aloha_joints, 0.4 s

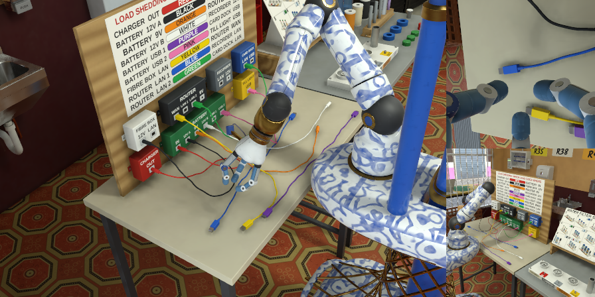R joints 24 44 88 136 89 -43 73, 342 324 125, 32 40 -86, -52 -68 -51, 28, tips 0 -22 147, 19 11 147, -19 11 146. Torso joints 556. Base. Camera -273 1089 975, 52 -61 -60, -80 -60 -8
[0.411, 0.772, 1.539, 2.381, 1.552, -0.746, 1.267, 0.20, 0.000, -0.022, 0.147, 0.019, 0.011, 0.147, -0.019, 0.011, 0.146, 0.556, 0.000, 0.000, 0.000]

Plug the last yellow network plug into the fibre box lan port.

[0.300, 0.913, 1.506, 2.295, 1.814, -0.838, 0.761, 0.20, 0.000, -0.022, 0.146, 0.019, 0.011, 0.147, -0.020, 0.012, 0.147, 0.556, 0.000, 0.000, 0.000]
